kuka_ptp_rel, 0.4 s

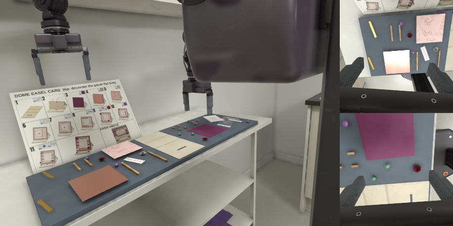R joints 106 50 -120 118 -70 1 65, 410 -211 1027, 0 0 -100, -100 0 0, 110. L joints 134 33 -132 95 -73 34 134, 519 223 1202, 0 0 -100, -16 -99 0, 110. Torso joints 861. Base. Camera -132 386 1221, 75 -62 -24, -65 -75 -8

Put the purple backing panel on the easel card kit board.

R: PTP_REL {A1 0.30, A2 0.07, A3 0.16, A4 0.14, A5 -0.28, A6 0.29, A7 0.08}
L: PTP_REL {A1 -11.53, A2 3.30, A3 4.53, A4 10.04, A5 5.32, A6 -14.01, A7 -22.75}
L: GRIP(46.2)
SET_torso({t1 -2.2})
